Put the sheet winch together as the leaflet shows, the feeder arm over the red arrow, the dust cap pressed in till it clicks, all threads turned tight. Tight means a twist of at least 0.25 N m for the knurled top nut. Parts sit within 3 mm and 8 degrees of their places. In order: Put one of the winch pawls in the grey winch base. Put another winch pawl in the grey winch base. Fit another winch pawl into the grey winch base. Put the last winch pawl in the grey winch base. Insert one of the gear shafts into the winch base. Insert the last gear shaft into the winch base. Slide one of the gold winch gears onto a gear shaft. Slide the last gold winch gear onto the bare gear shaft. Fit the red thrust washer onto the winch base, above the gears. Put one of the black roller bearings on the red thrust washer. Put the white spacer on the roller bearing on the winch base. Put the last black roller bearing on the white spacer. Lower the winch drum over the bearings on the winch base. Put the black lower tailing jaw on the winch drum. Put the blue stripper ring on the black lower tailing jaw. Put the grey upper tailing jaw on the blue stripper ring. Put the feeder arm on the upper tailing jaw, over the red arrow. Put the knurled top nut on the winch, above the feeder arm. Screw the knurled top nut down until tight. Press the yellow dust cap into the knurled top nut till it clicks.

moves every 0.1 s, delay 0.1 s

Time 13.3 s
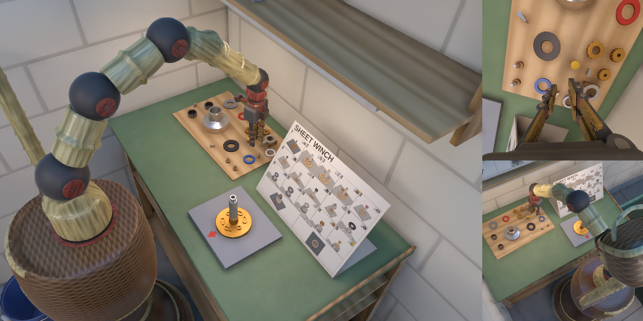C546 R516755526500600500550500587026e456618471

R501498495500460500500
R501498495500460499500
R501498494500460499500
R500498494500460500500
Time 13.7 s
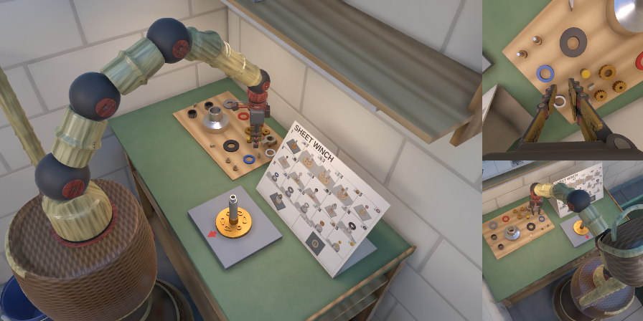C546 R517755524500600500486500599026e456618469

R501497495500461500500
R501497495500461500500
R501497495500460499500
R501498494500460499500
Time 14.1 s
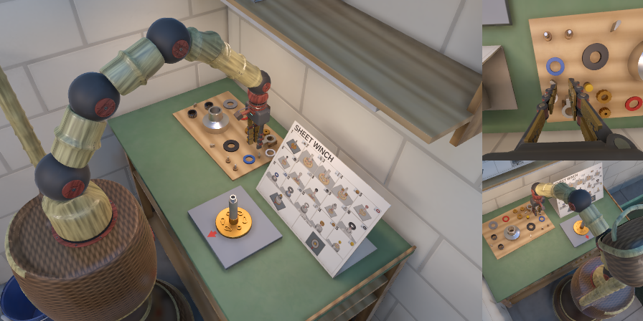C546 R517755522500600500434499575026e456617468

R501498494500460500500
R501498495500460500500
R501498495500460499500
R500498495500460499500
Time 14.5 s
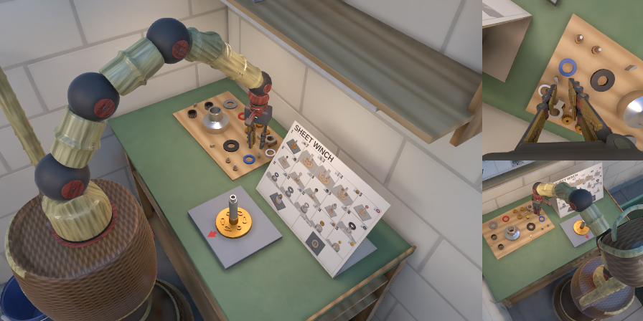C546 R518755520500600500403500526026e457617467

R500498495500460500500
R500498495500460500500
R501499494500460500500
R501499494500461499500
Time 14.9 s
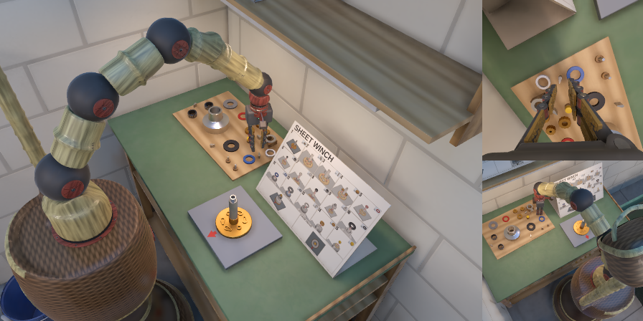C546 R518755519500600500403500475026e457617467

R501498495500463499500
R500497496500476500500
hold
hold
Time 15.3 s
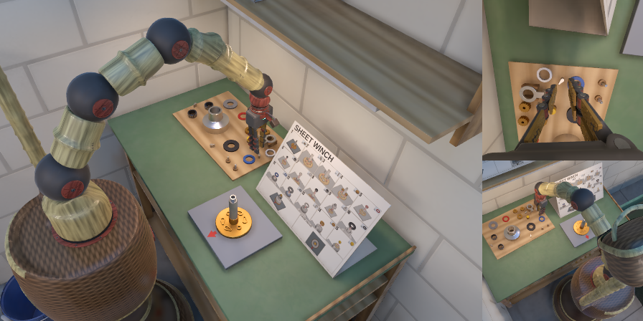C546 R519755517500600500427500432026e457616466

hold
hold
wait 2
R500498498500517500495
R500498498500534500500
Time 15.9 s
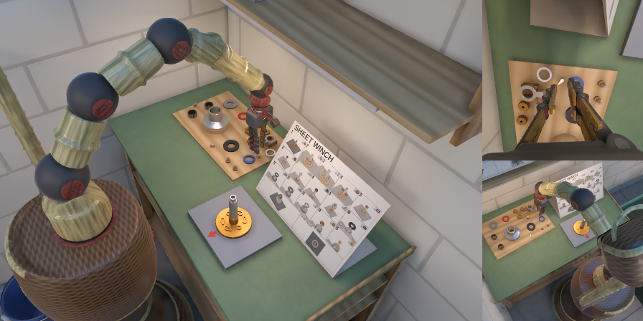C546 R519755517500600500426500433026e457616466

R500498498500541500500
R500499497500541500500
R500499497500541500500
R500498497500542500500
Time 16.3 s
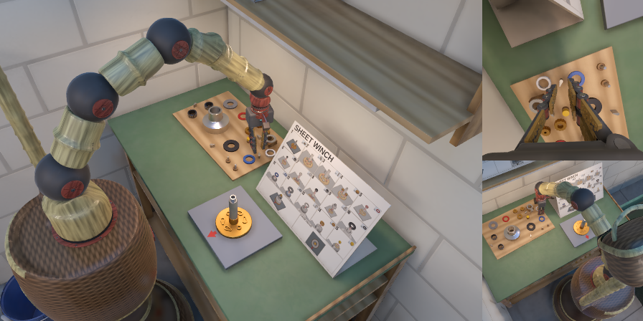C546 R519755517500600500402500479022e457616466

R501498498500542500500
R501498498501541500500
R500498498501541500500
R500498497500542500500
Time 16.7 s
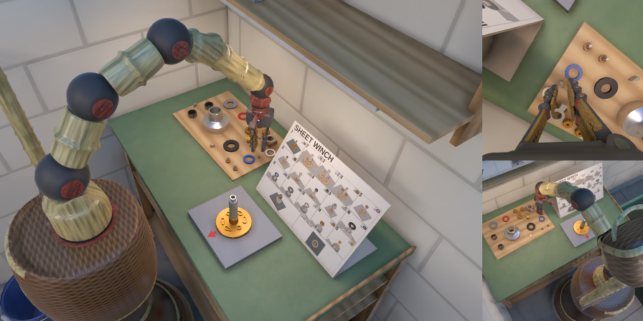C546 R520755516500600500408500539021e457616466

R500498497500542501500
R500498498500541501500
R501498498500541500500
R500498498500541500500
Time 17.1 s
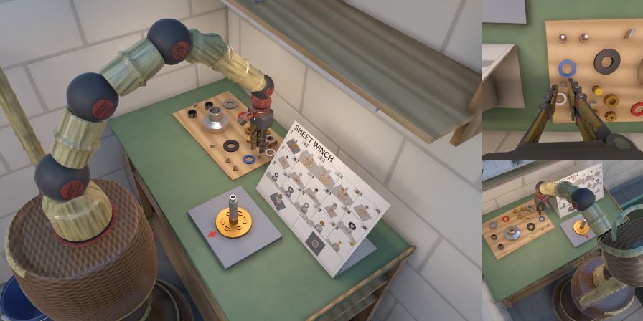C546 R520755516500600500447500585021e458616465

R500498497501542500500
R500498497501542500500
R500498497500541500500
R500498498500541500500
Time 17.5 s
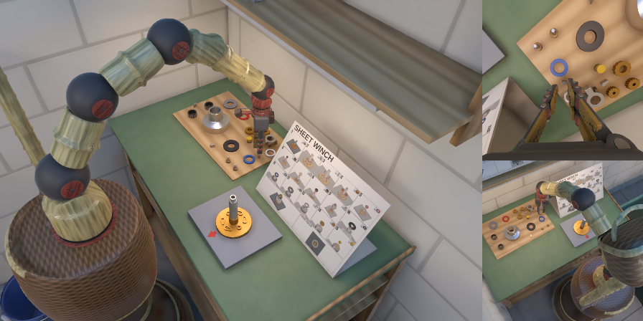C546 R520755515500600500512500599021e458616465

R501499498500541500500
R501499498501541500500
R500498497501542500500
R500497497500542500500
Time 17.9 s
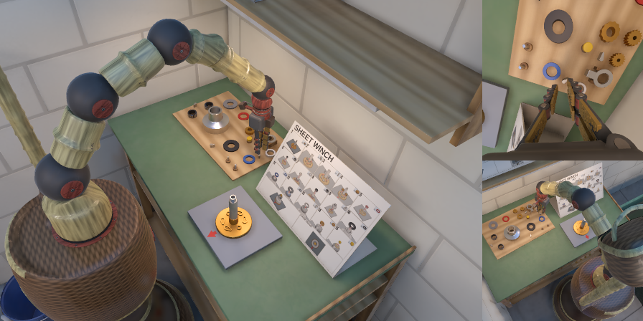C546 R521755515500600500567500575021e458616465

R500498497500541500500
R500499498500538500500
R500499498500525500500
R500498499
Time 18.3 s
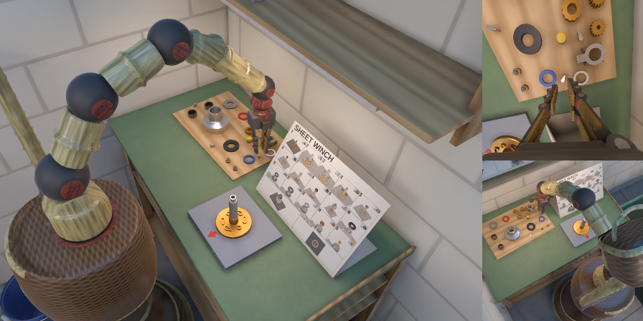C546 R521755514500600500595500532021e458616465

hold
hold
R499498499501500500500
hold
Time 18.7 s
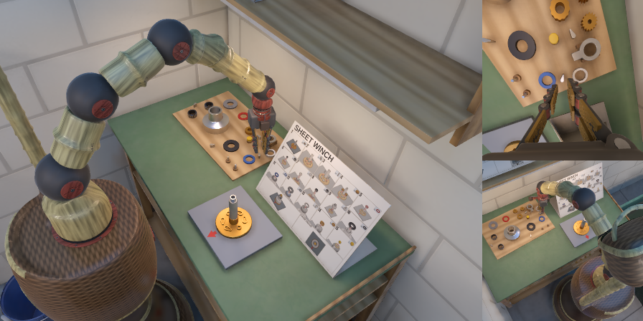C546 R521755514500600500597500524021e458616465

hold
R499498499
R499498500500500500505
hold
hold
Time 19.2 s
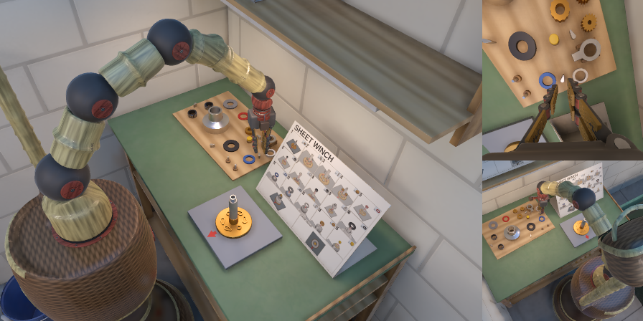C546 R521755515500600500597500523021e458616465

hold
hold
hold
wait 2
R499509499
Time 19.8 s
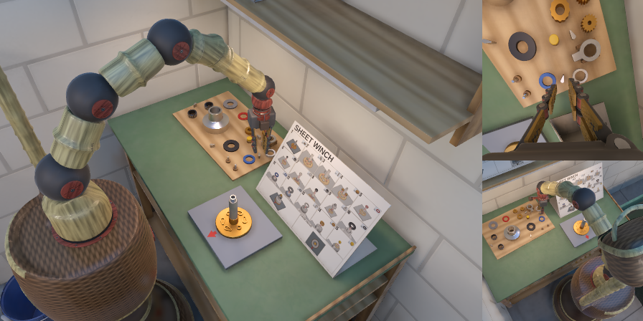C546 R521755515500600500597500523026e458616465

R499518499
R499521499
R501515500
R499508499
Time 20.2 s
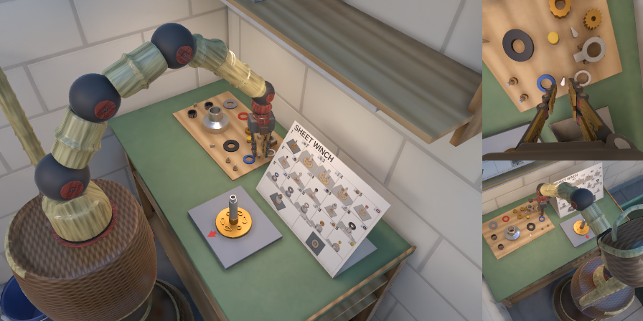C546 R521761515500600500597500523026e460620466

R499501498
hold
R500498498500499500474
hold
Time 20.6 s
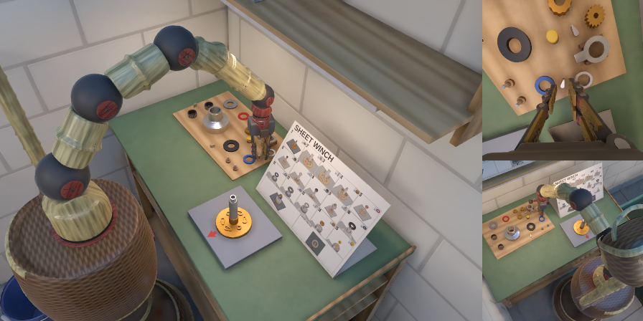C546 R521764515500600500597500524026e460621467

R500499499500500500500
R499498499
hold
hold
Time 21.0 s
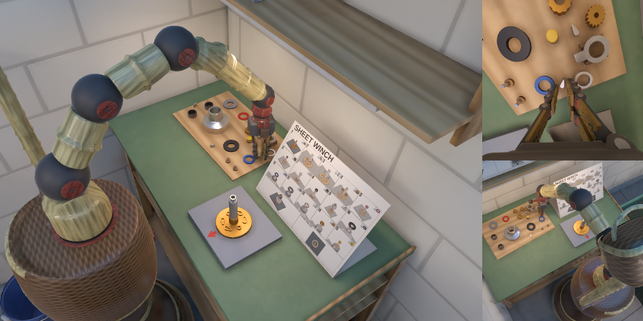C546 R521764515500600500597500524015e460622467

hold
hold
hold
hold
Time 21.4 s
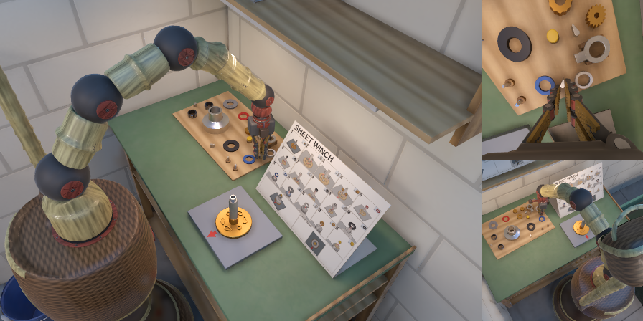C546 R521764515500600500597500524008e460621467

hold
hold
R499488499
R498477496500499500500
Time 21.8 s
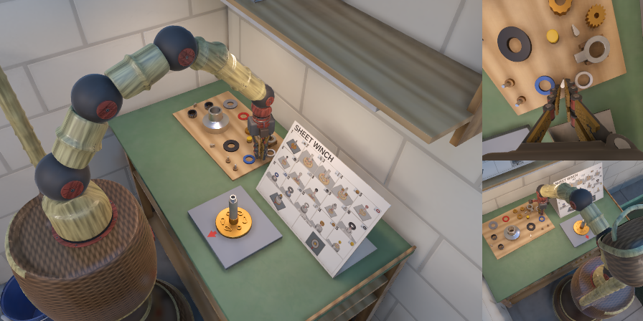C546 R521764515500600500597500524008e460621466

R494468486499494499500
R487468473498489499500
R482478461497484498500
R481489453495480498500
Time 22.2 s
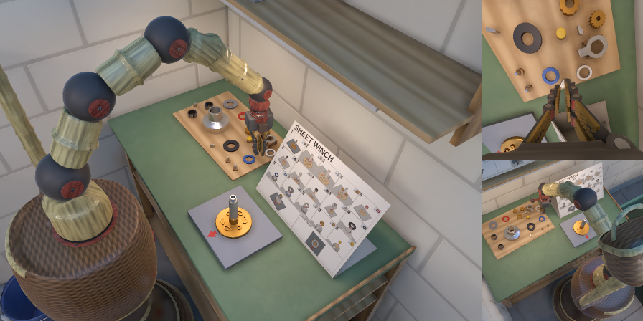C546 R518753510502600499595499532008e455612462

R482496449494479498500
R484495449494478499500
R485495448494478499500
R487495447494478499500
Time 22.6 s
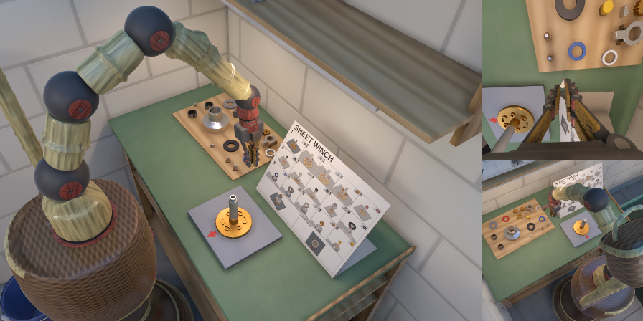C546 R510750487506600493578499562008e448600450

R489495446494479499500
R491495446493479499500
R493495446493479500500
R495497447493479500500
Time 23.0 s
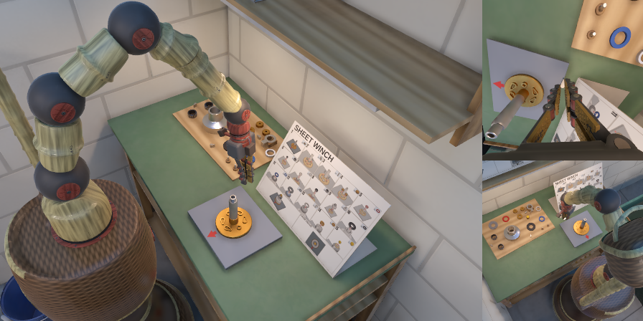C546 R506748467510599489559503581008e444596443

R497503453493481500500
R498510461494485500500
R500515478496492500500e514508500
R500517492e515511505
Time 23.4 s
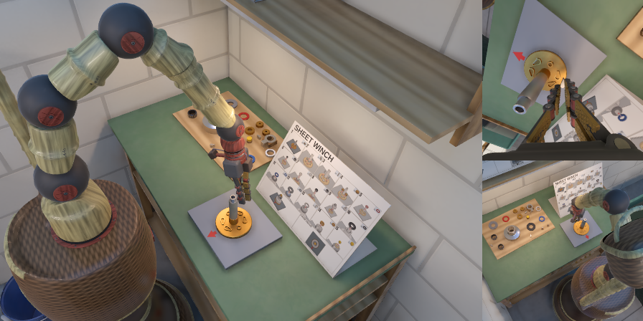C546 R504751447514598484533511594008e445595435

R500511499e510510506
R499504500e504506503
R500497500501499499500e502501501
Re503502501
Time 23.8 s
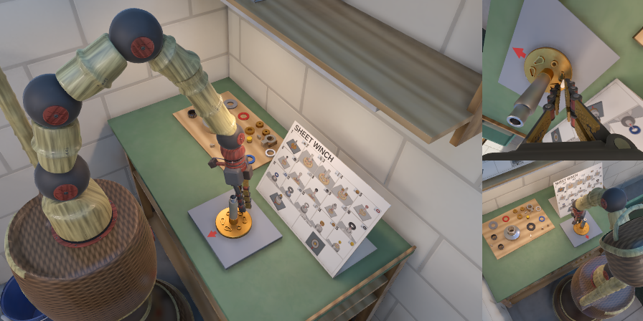C546 R504755446514598483533512594008e446596436

hold
hold
hold
hold
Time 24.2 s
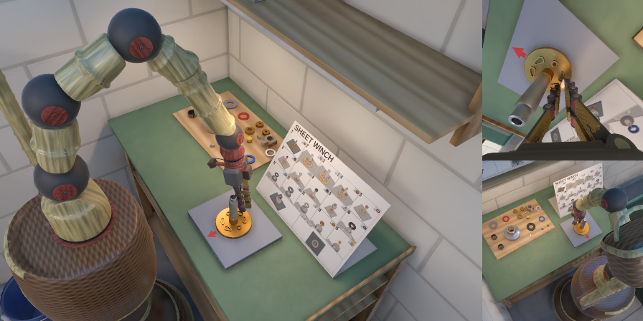C546 R504755446514598483532511594008e447596436

hold
hold
R500499500
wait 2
R499498499
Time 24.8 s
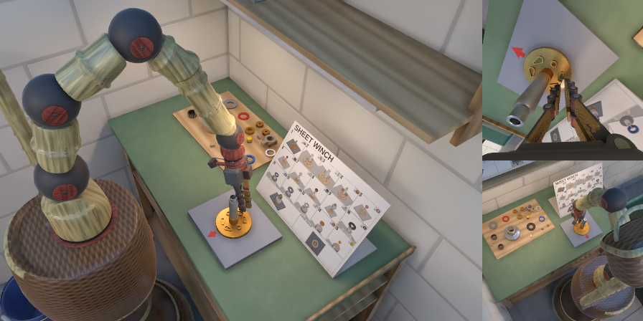C546 R504755446514598483532512594008e447597436

hold
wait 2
R499499498
R497500497
R495500496499501500500
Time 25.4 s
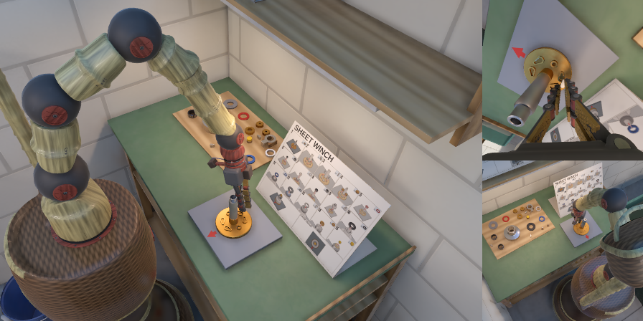C546 R504755446514598483532511594008e447597436

R496501496
R498503498
R498503499
R498502500
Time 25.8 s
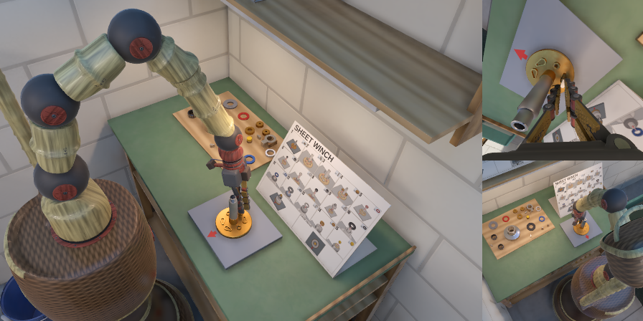C546 R503757445514597482533512594008e447597437

R498500500
R497499500
R498499500502500503500
R500500498505499507500
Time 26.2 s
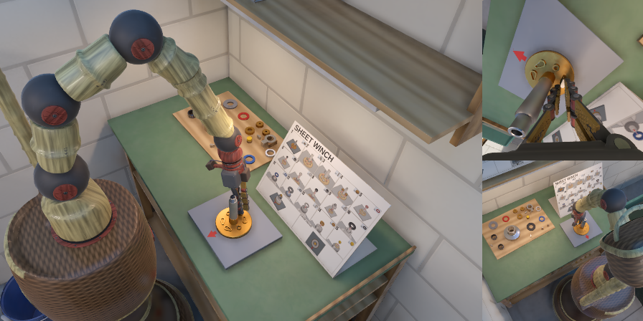C546 R502757446514597482533512594008e447598437

R502501496508499510500
R502502496509500511500
R502502497507500509500
R501502497504500505500
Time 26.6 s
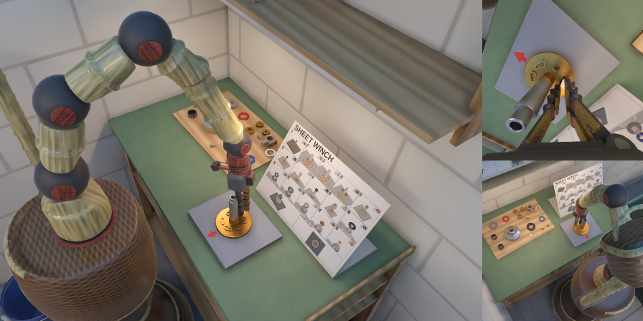C546 R503758445500600493531507595008e455598432

R499500498502500501500
R499499499
R499499499
hold
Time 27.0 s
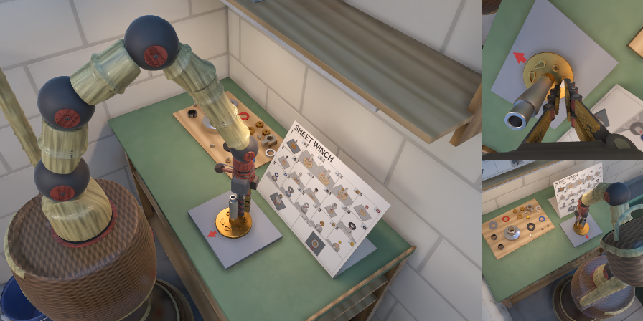C546 R503759445498600496531504595008e455598432

hold
R499499499500500500510
R499499499500500500506
hold
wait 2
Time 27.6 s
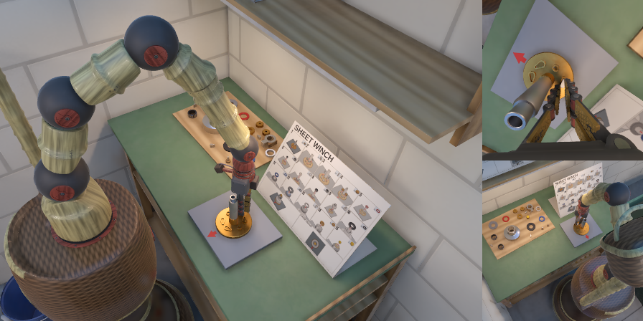C546 R503759445498600496531505595008e455598432

R500498499
hold
hold
hold
R499487500
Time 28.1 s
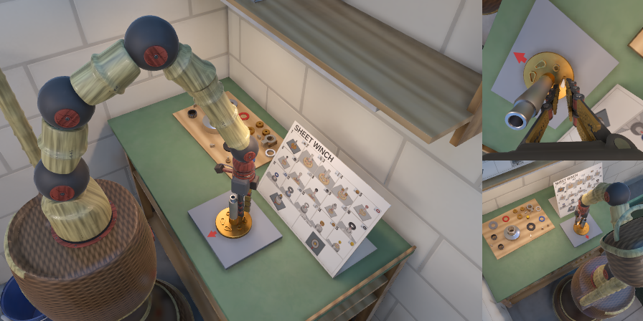C546 R503759445498600496531505595014e456598432

R498474503
R495463513500503499500
R489462526500507500518
R485472540500510500500
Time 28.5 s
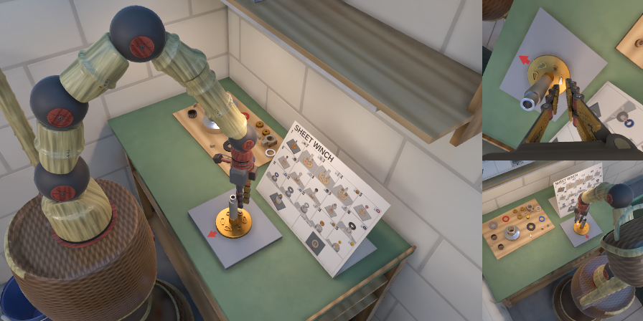C546 R502748448498600496534504594014e449593431

R482487550500512500500
R481496554501513500500
R481498555501513500500
R480498554501513500500
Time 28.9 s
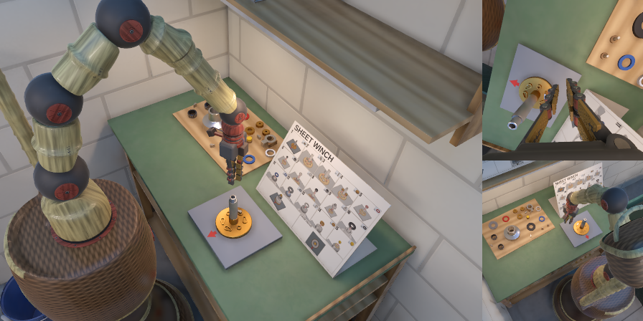C546 R495743469499600496550504587020e442589439

R480498554501514500500
R480498553502514500500
R480498553502513500500
R480498554502513500500
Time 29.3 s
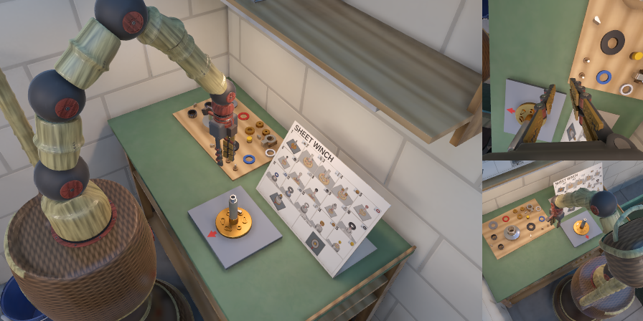C546 R487742492499600496565504576032e438591450

R480498554501513500500
R480498553501513500500
R481498553502514500500
R481498553502514500500
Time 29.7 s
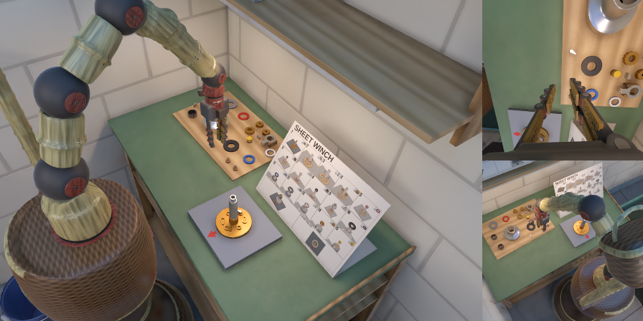C546 R479742515499600496578503562032e434594461

R480498553501513500500
R480497553501513500500
R481497553502513500500
R481498553502513499500
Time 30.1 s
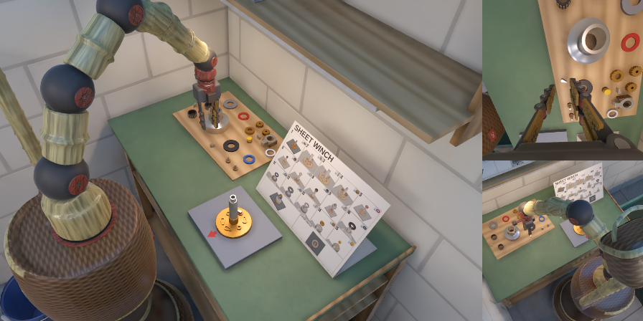C546 R471741538499600497589502545032e430599473

R480498553501513500500
R480497553501513500500
R481497552502513500500
R481497552502513499500
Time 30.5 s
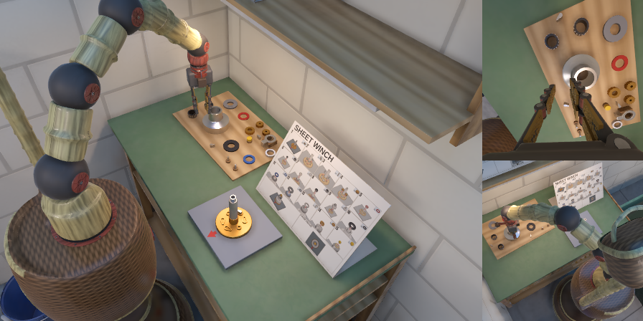C546 R462741563499600498597501525032e426609487

R481497551502513500500
R480498552502513500500
R481502550501513500500
R484517542501511500500
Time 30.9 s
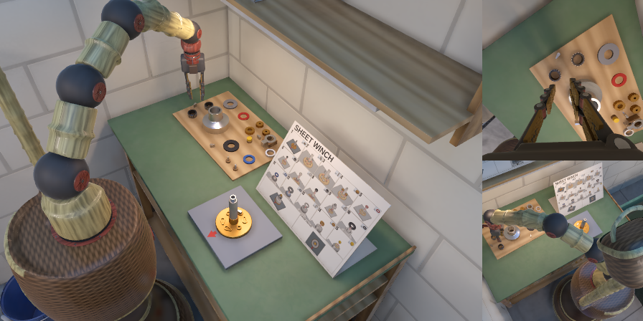C546 R455741583500600499600500508032e423617496

R488532532502508500500
R494535517502504500500
R498527505
R500513497
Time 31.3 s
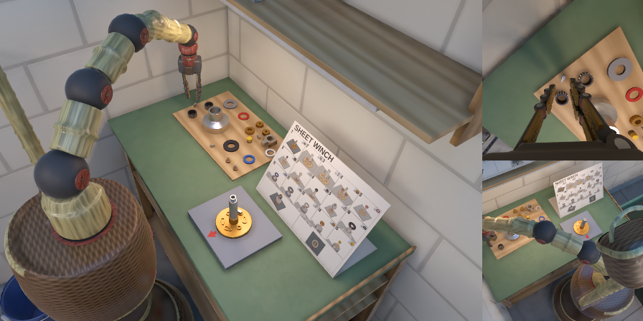C546 R451755596500600499600500498032e421634507

R500503496
R500498498
hold
hold
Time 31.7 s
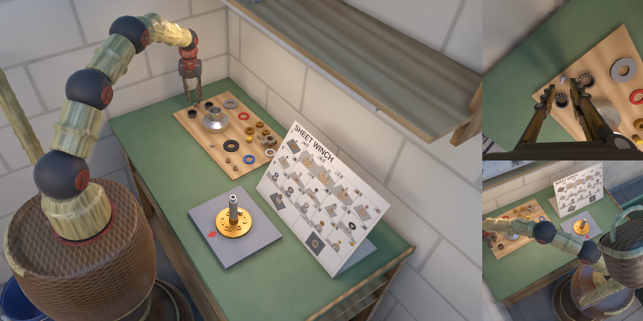C546 R451756595500600500600500499032e422635507

hold
R500498498500501500500
hold
hold
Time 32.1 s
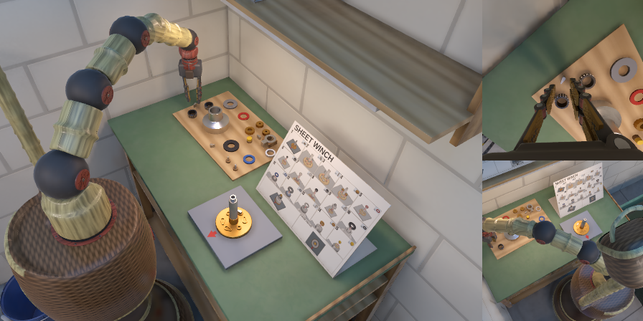C546 R451756595500600500600500498032e422635507

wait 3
R499497498
hold
R499497498
R499498498
hold
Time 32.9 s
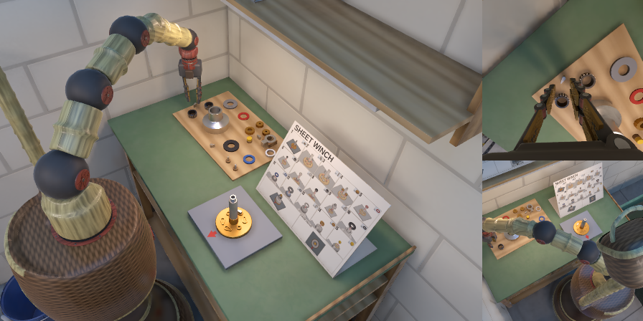C546 R451756595500600500600500498032e422634507

R499498499500497500494
R500498499500483500500
R500498500501469499500
R500498501501462499500
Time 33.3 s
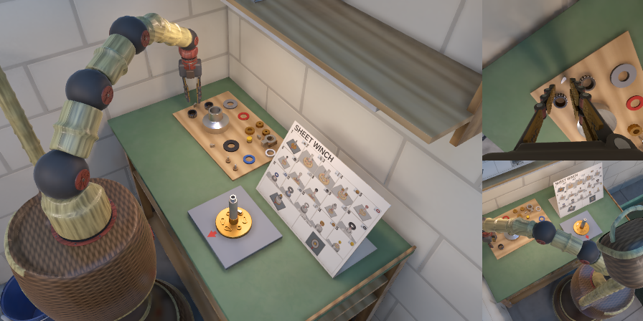C546 R451756595500600500599500514032e422635507

R500497501500461500500
R500497501500461500500
R500498501500461500500
R500498501500461500500
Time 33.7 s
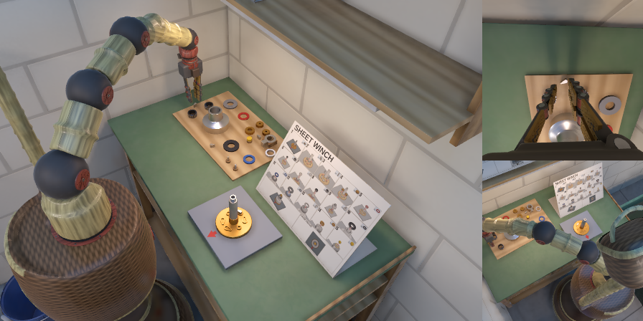C546 R451756596500600500571500571026e422636507

R500497501500461500500
R500497501500461500500
R500497501500461500500
R500498501501461500500
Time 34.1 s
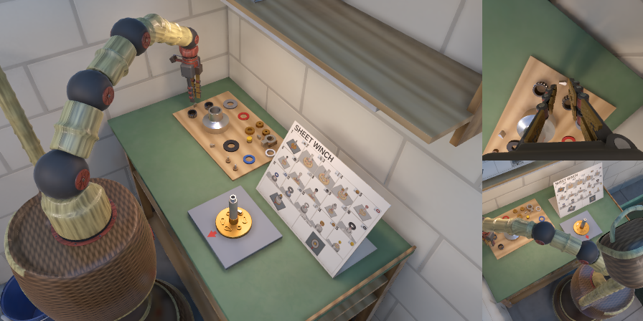C546 R451756597500600500521500598026e422637508

R500498501501461500500
R500498500500461499500
R500498501500461499500
R500498501500461500500
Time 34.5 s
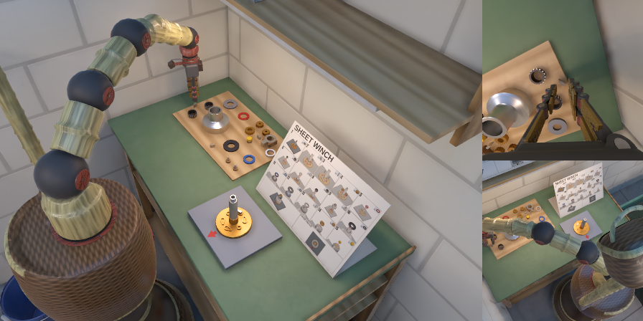C546 R451756598500600500471500596026e422637508

R500498501500461500500
R501497501500461500500
R500497501500462500500
R500497501500462500500
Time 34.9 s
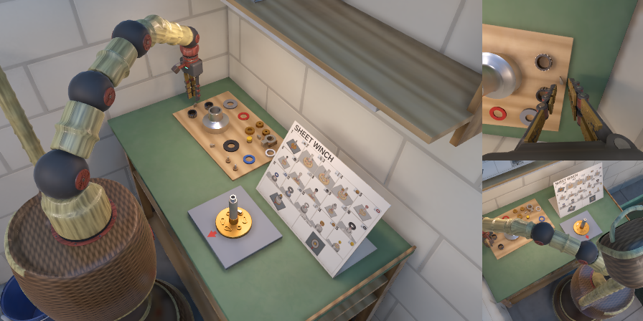C546 R452756600500600500420500559026e422639509

R500498501501464499500
R500498500501476499500
R499498498500491500500
hold
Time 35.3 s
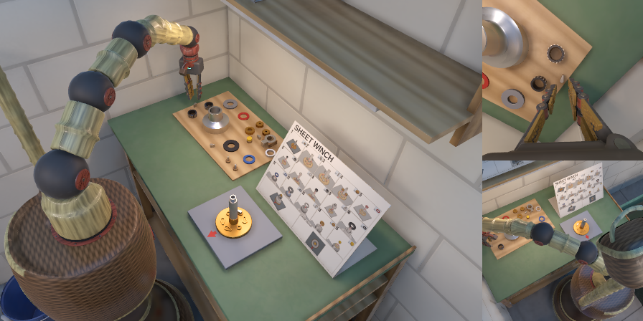C546 R452756600500600500404500528026e422639509

hold
hold
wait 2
R500508498
R501518498
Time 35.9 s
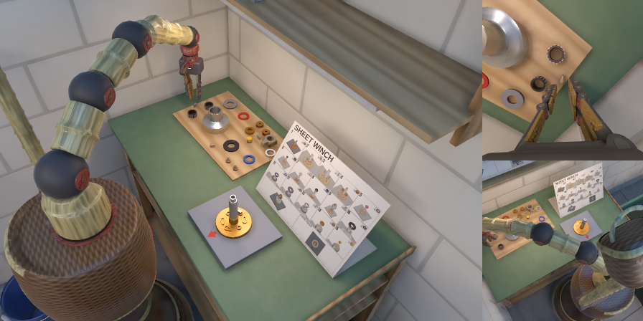C546 R452756600500600500404500528026e422640509

R501521498500499500500
R501514499
R499506498
hold
